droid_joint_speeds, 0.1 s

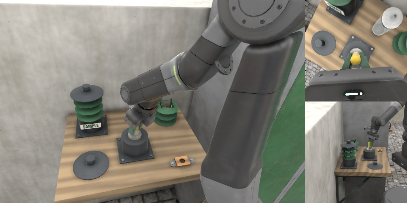R joints -4 16 111 4 35 -9, 456 -32 101, 31 6 -95, 18 -98 0, 24. Torso joints 348. Camera 19 290 596, 61 -56 -56, -64 -77 6

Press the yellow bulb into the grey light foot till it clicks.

[0.00, 0.03, 0.01, 0.00, -0.04, 0.00, 1.00, 0.000]
